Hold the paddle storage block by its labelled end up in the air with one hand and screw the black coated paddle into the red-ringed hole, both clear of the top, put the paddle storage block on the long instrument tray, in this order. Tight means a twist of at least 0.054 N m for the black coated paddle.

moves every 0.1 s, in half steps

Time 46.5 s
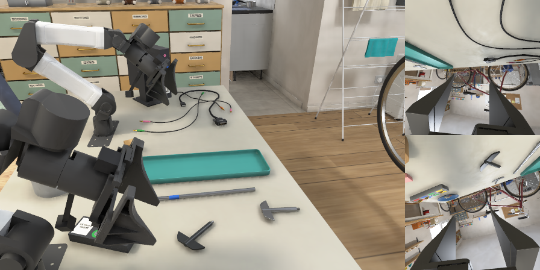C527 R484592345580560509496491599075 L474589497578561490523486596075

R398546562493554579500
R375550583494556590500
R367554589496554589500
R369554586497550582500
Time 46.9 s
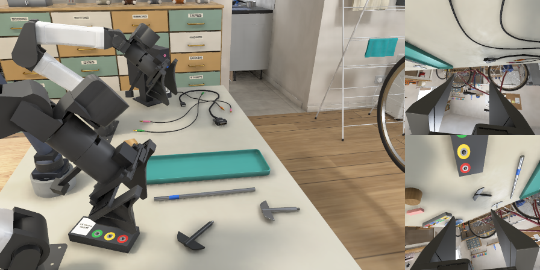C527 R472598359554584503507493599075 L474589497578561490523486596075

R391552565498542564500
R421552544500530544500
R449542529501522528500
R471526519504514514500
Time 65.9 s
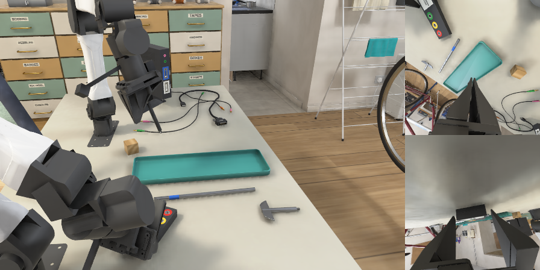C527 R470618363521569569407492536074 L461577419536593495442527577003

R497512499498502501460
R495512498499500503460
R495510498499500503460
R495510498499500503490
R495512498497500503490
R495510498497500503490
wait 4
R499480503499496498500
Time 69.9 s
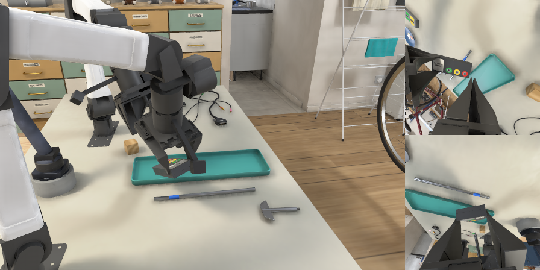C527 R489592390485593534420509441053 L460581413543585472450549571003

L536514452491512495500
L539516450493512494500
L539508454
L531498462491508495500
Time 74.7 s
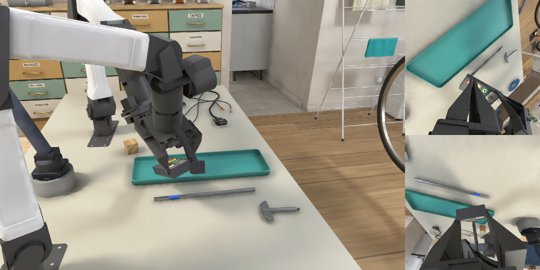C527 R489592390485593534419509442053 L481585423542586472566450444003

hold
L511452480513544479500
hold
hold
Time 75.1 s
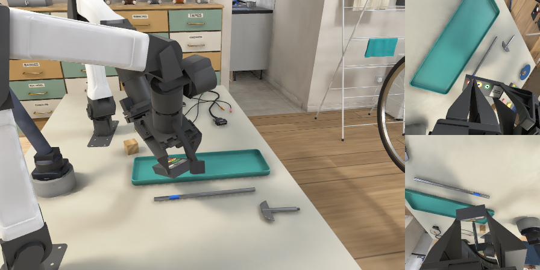C527 R489592390485593535419509442053 L483583421542587472549453427003

hold
hold
hold
L499464494489496496540
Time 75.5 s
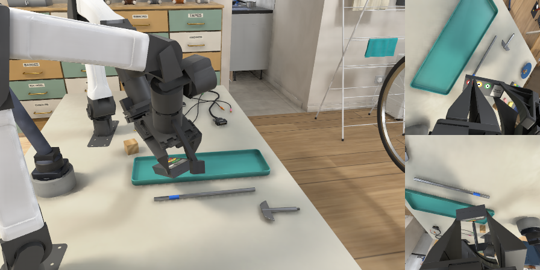C527 R489592390485593535419509442053 L483583421542587472547453425003

L497466497483484501540
L485476506466448513540
L474490516447410528540
L461510520433374541528
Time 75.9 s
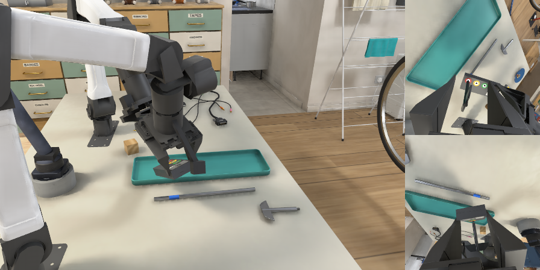C527 R489593389486593533419508442053 L482583422543586471560449439075

L450524515421350548500
L441530504412334554500
L437534491409326557500
L437530475408322558500
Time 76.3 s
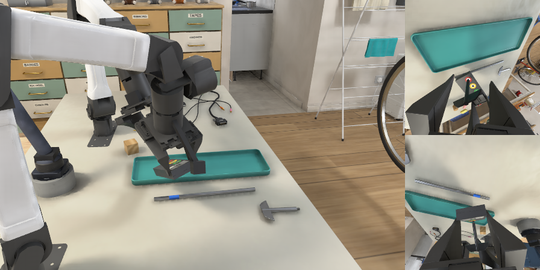C527 R489593389486593533419508442053 L476587424543586471590456504075

L437526462408320558500
L443524449408318560500
L448522442408316560500
L458518433411316561500
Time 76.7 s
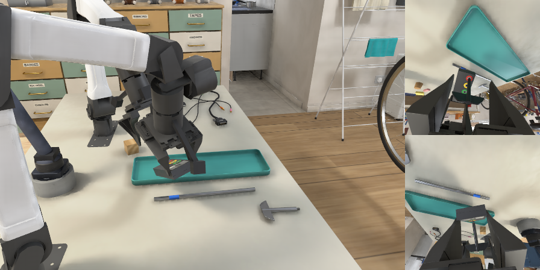C527 R489593389486593533419508442053 L468589420543585470568491573075

L469516429412314563500
L483508427412316563500
L497502429415320561460
L507500440429346551460
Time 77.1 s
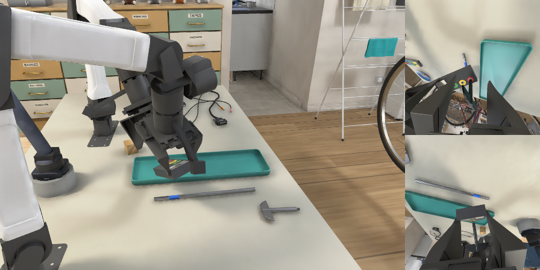C527 R489593389486593533419508442053 L465589412543586471500533595056

L511500456447386539460
L506510484484458514460
L500522515519532489474
L499532538550592469500
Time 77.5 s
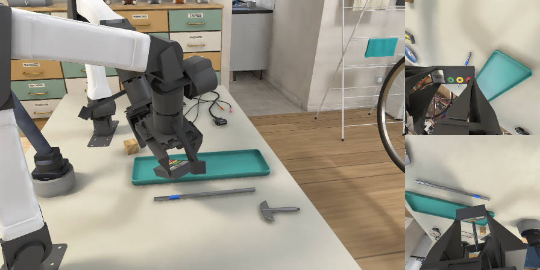C527 R489593389486593533419508442053 L465588410542586472472542587004

L505532550568638455500
L514530562581664447500
L527524567590680441500
L542516565593688439500
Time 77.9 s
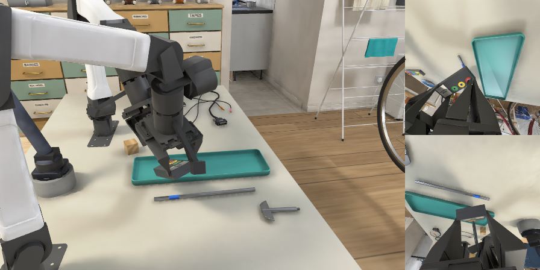C527 R489593389486593533419508442053 L465591416543586472533514593004

L554508559597692438500
L565498548597694438500
L572490534599696437500
L576482519599696437500
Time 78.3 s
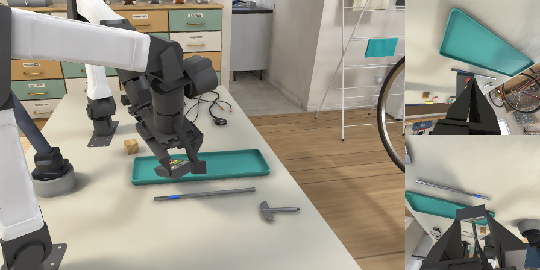C527 R490593390486593533419509442053 L472590423543586472586471542004

L576476504599696437500
L573472483599696437500
L565470469595690438500
L551478467577654451500
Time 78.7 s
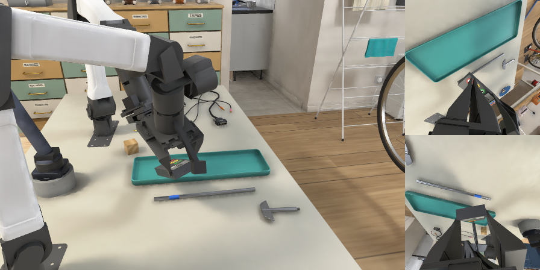C527 R490593390487593533419509442053 L480586423543586472576449459004

L535486469556612464500
hold
hold
L507506490508516494540
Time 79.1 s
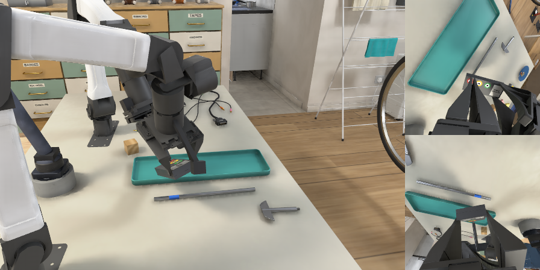C527 R490593390487593533419509443053 L483584421542586472550452428004

L501512497496492502540
L488520507476452515540
L477530517456412528540
L463534521437376541525
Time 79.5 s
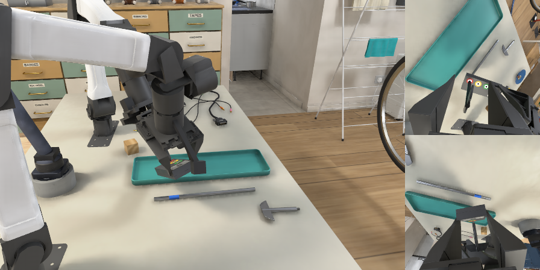C527 R490593390487593533419509442053 L482584422543586472561450439075

L452536519421350550500
L443534510410334555500
L437530497405326557500
L433526481402322561500
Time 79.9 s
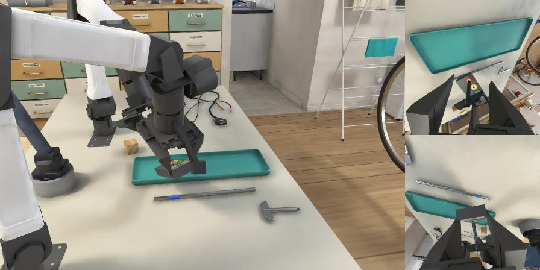C527 R490593390487593533419509442053 L476588424543585471590456504075

L434522468402320561500
L437518456403318562500
L445514444406318563500
L456510434406318563500
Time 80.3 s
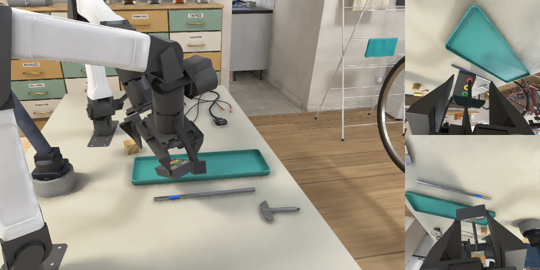C527 R490593390487593533419509442053 L469591420543585471566491574075

L468506427408316564500
L484500424408318564500
L496492425410322564460
L505492437423348554460
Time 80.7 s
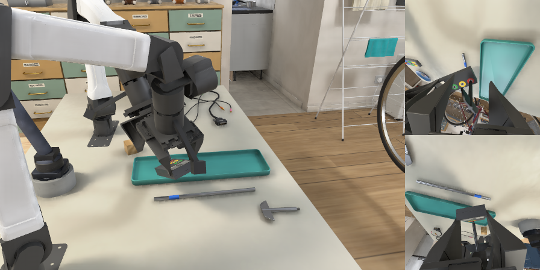C527 R490593390487593533419509442053 L466590412543585471499533594062

L509494455443386540460
L504506485479458516460
L499518513516530491465
L497526538546592471500
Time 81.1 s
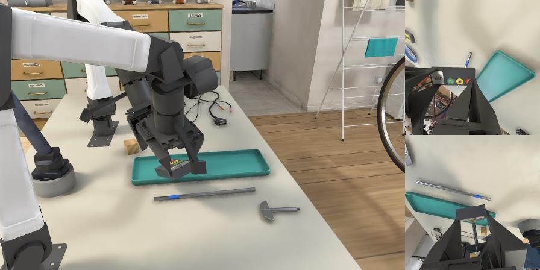C527 R490593389487594533419509442053 L466589409543586472471543586004

R503494516 L502526554568638455500
L513526564581666445500
L525520568588680442500
L542512565593688437500
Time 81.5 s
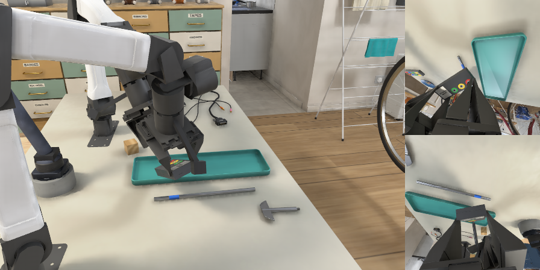C527 R490593389487593533419509442053 L466592417543586472533514593003

L554504557593692437500
L566494545594694437500
L573486531594696437500
L576476515594696437500
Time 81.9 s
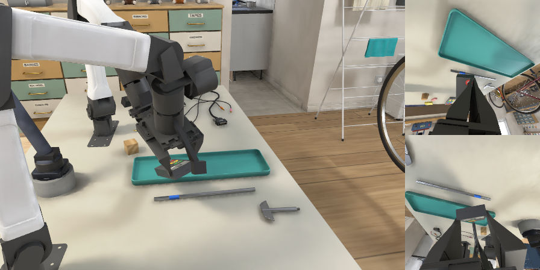C527 R490593389486593533419509442053 L472591424543586472586471542003

L577470497594696437500
L574466479594696437500
L567466464593692437500
L553470457581668445500
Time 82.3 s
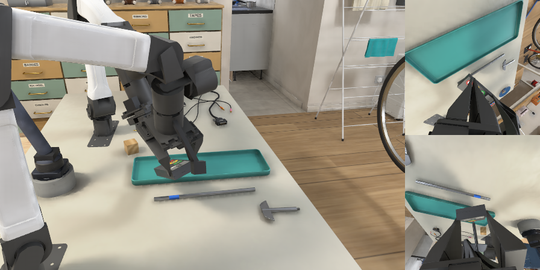C527 R489593389486593533419508442053 L481587424543586472576449460003

L538478457564636457540
L523488468540586472540
L508500483513532490540
L493514503483472512540
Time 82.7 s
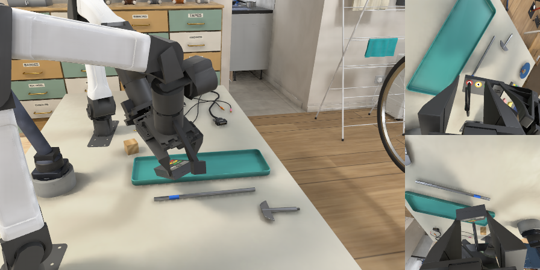C527 R489593389486593533419508442053 L484584420543586472546452425065

L477526517458418529500
L462536523436376543500
L449542523423348554500
L440544513415330559500
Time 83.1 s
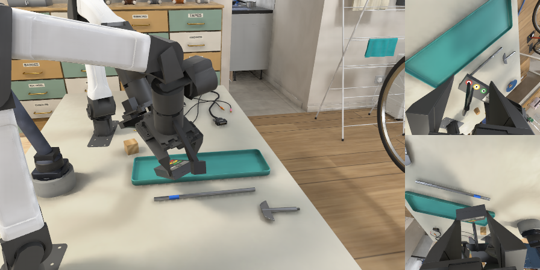C527 R489593389486593533419508442053 L481587424543586472576449461075

L432544499409322562500
L429540483407316563500
L430534470406314563500
L436526454406312563500
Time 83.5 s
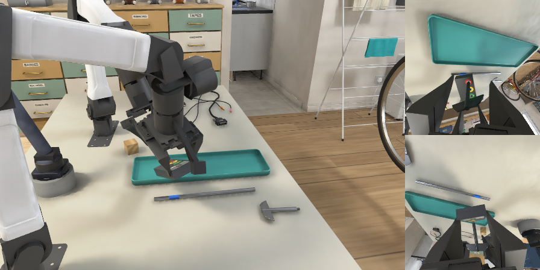C527 R489593389486593533419508442053 L473591424543586472587469539075

L444518442404312564500
L454508431404312564500
L466500423404312564500
L482490420404312564500
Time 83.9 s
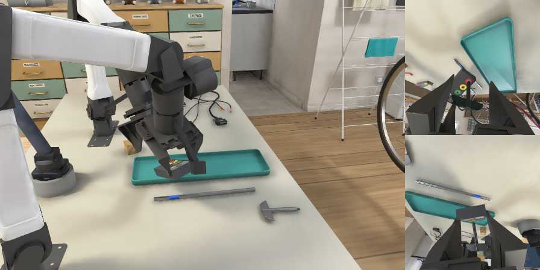C527 R489593389486593533419508442053 L467592417543586471538512592075

L496484421407316563460
L505484432421344554460
L511488449442384541460
L506500480477456517460
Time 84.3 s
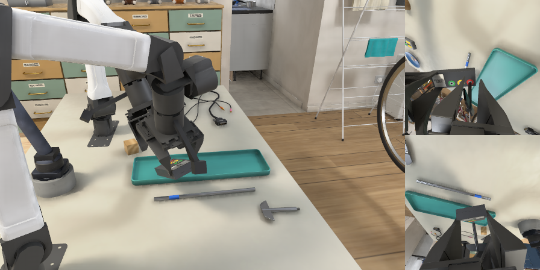C527 R490593390487593534419509442053 L466589409543586470473543586020

L502512510516530491469
L502522539547590468500
L508524553567636453500
L517522563580662443500
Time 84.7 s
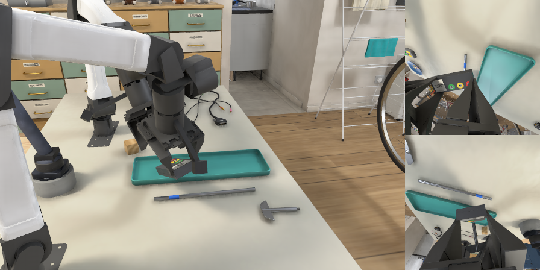C527 R490593390487593534419510442053 L465591412542586471497532595003

L531518565586678438500
L544508561589686435500
L558500553591692434500
L571490541591694434500
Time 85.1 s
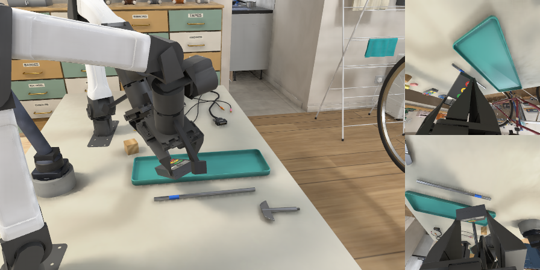C527 R490593390487593533419509442053 L468593421542587473566492575003

L577480527591696434500
L583472509591696434500
L584466492591696434500
L578462474591698434500
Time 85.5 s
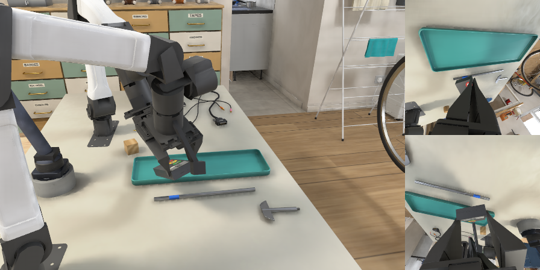C527 R489593389486593533419508442053 L476590425542587473590456501003

L570462460588690437500
L553468457571656449500
hold
hold
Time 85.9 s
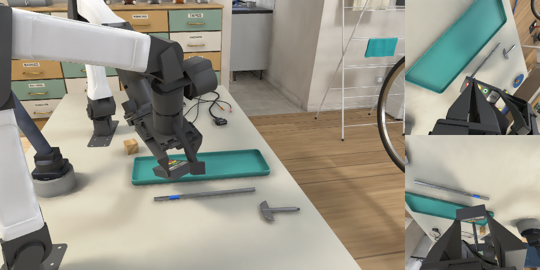C527 R489593389485593533419507442053 L483586422543586473558450436003

hold
L503502488505518496540
L498508495493494505540
L487518506473454518540
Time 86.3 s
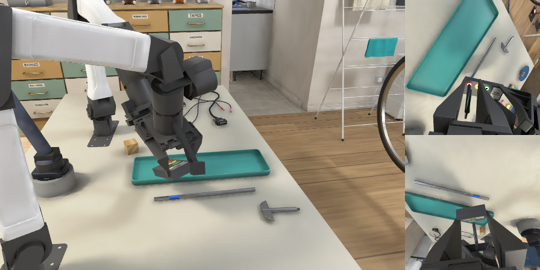C527 R489593389485593533419507442053 L484585421543586472550451428037

L474524516453414532540
L460522518433376542530
L447516514419352549500
L439506505410336553500
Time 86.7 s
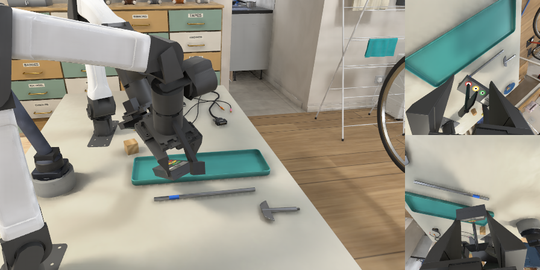C527 R489593389485593533419507442053 L480588424543586472580449467075

L433496492404328555500
L431490478402324556500
L434486464400322557500
L439488450401320559500
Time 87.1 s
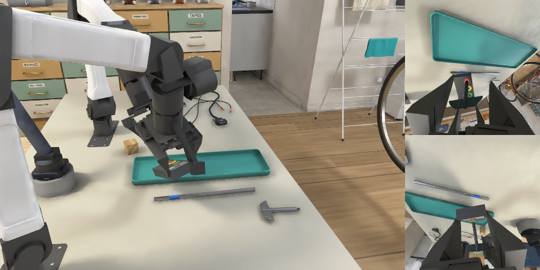C527 R489593389485593533419507442053 L473590423544585471586471543075

L447496438402318561500
L458500429406318563500
L470498421406318563500
L484492420406318563500
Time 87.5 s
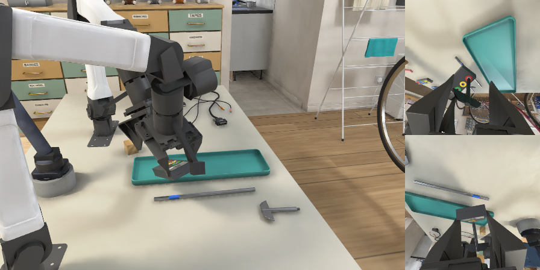C527 R489593389485593533419507442053 L467590416544585471536514592075

L498486422409324562460
L508484433422348552460
L511488449441388539460
L506500480478458514460
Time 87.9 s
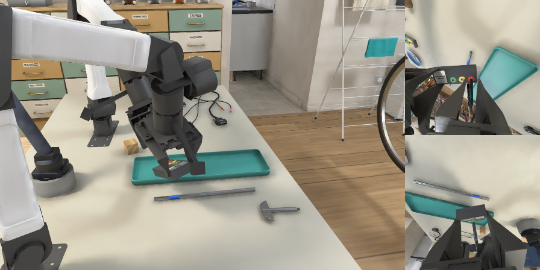C527 R489593389485593533419507442053 L466588409544585470473544585013

L501514508515530489476
L501522528545592467500
L505524546567636453500
L514522557582664444500
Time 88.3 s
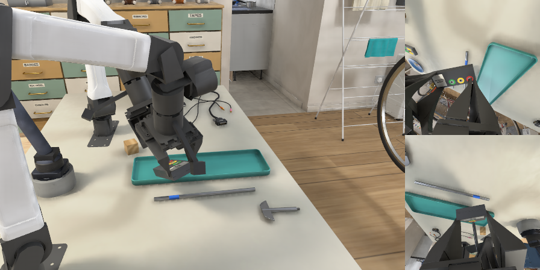C527 R489593389486594532419508442053 L466590412544585471497533594004

L526518563591680438500
L540510561594686437500
L551504556598690435500
L562494547600692434500
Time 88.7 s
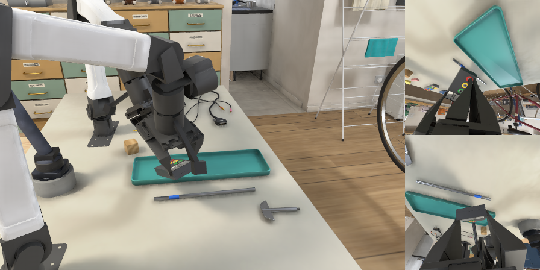C527 R490593390487593533419509442053 L469591419544585470565492575004

L569486533600692434500
L573478518602692433500
L576472504601694432500
L574466485601694432500
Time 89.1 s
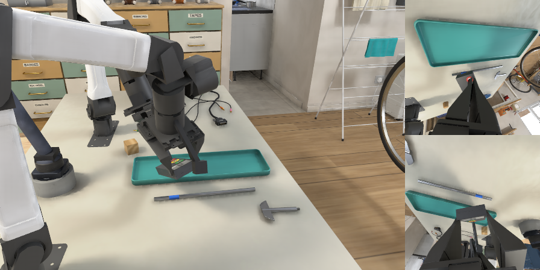C527 R490593390487593534419510442053 L477588423543585470589455501004

L570464469599690432500
L556468462585666441500
L544474461568632451540
L528484470541582469540
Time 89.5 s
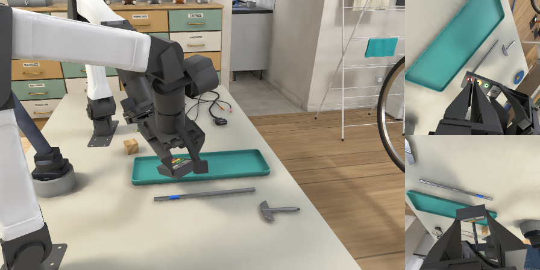C527 R491593390488593534419510442053 L483584421543586471554450432019

L514496483514530487540
L496510502484468509540
L481524517457416527527
L467532523437374541500
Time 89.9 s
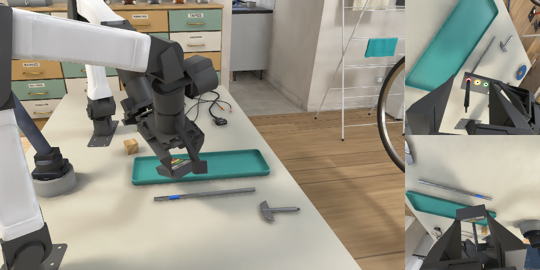C527 R490593390487593534419510442053 L483584421543585470556449434075

L455538522422346552500
L445540513414330558500
L439538501411320561500
L435534482407316563500
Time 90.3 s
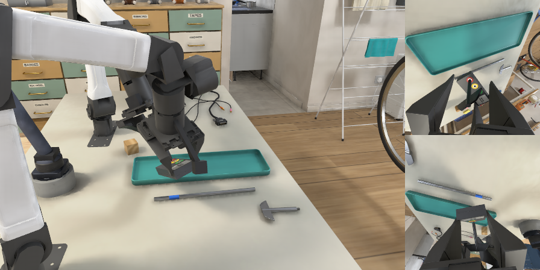C527 R490593390487593533419510442053 L477588424543585470589455499075

L435530467406314563500
L440522452406312563500
L447512440406312563500
L459504431406312563500
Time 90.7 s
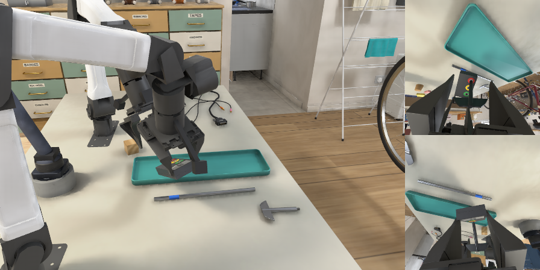C527 R490593390487593533419510442053 L469591420543585470569491572075

L472494423406312563500
L489486420406312563500
L502480420407316563460
L511478432420344552460
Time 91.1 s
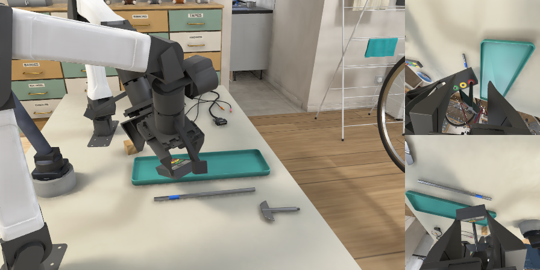C527 R490593390487593533419510442053 L466590412543585470500533594058

L515482450441384539460
L510496478478456514460
L504510509516528486472
L503520536548590466500
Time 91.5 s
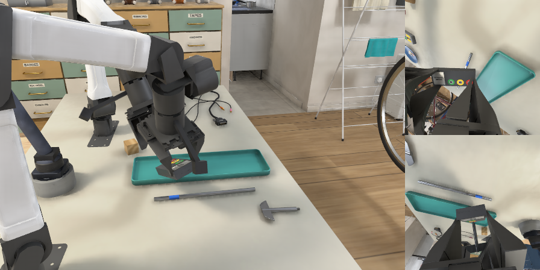C527 R490593390487594533419510442053 L466589409542586471472543586003

L510522548567636449500
L521520558581662440500
L534514562587678435500
L549506557591686434500
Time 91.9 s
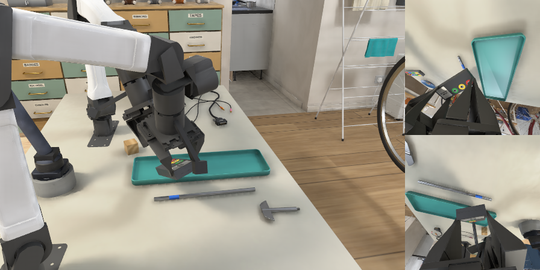C527 R490593390487594533419510442053 L466591417542586472533514593003

L561496550592690431500
L573486538592692431500
L580476524592694431500
L583468505592694431500
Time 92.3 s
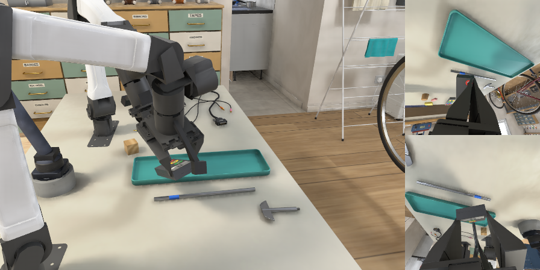C527 R490593389487594533419509442053 L472591424542586473586471542003

L585462489593696433500
L580458469593696433500
L573458457589688435500
L556464454571652447500
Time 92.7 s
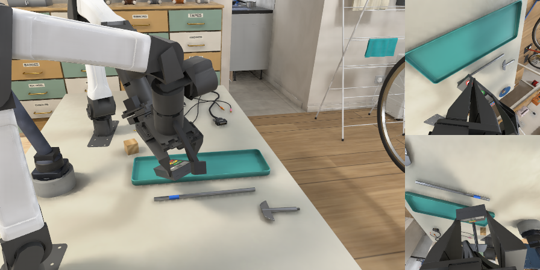C527 R489593389486594532419508442053 L481586424543586472576449459003

L539474459550610460500
hold
hold
L510498483504516494540
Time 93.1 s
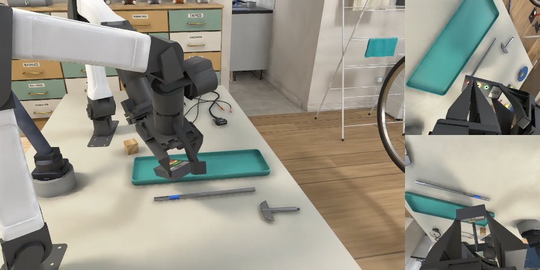C527 R489593389486594532419508442053 L484584421543586472550451429007

L504502489492494501540
L492514501472454515540
L479524511452412530535
L463528514435376542500
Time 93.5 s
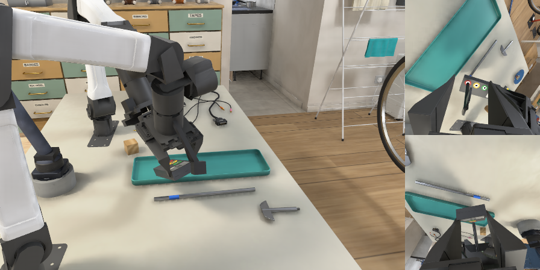C527 R489593389486594532419508442053 L483585421544585471561448440075

L448532512422352552500
L438530503416336557500
L432526490413328560500
L430522476411322561500
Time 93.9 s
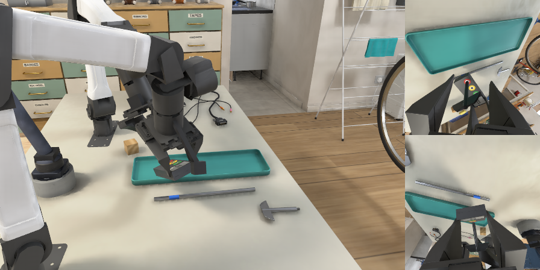C527 R489593389486594532419508442053 L477588424544585471589456504075

L432516460409320562500
L437514447409320562500
L444512437407320563500
L456508430407318563500
